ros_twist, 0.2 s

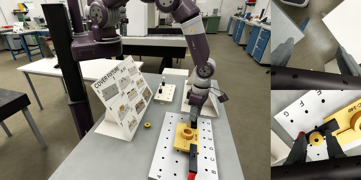R 350 -506 93, -1 1 -100, -86 -50 1, 42. L 277 331 334, -1 0 -100, -1 100 0, 94. Base. Camera -58 -899 521, 28 82 -49, 94 -34 -4

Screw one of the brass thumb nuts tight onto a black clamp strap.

right_twist: {linear: {x: 0.000, y: -0.002, z: -0.001}, angular: {x: 0.00, y: 0.01, z: 0.02}}
right_gripper: {position: 0.002}
left_twist: {linear: {x: 0.000, y: 0.000, z: 0.000}, angular: {x: 0.00, y: 0.00, z: 0.00}}
left_gripper: {position: 0.094}
cmd_vel: {linear: {x: 0.000, y: 0.000}, angular: {z: 0.00}}
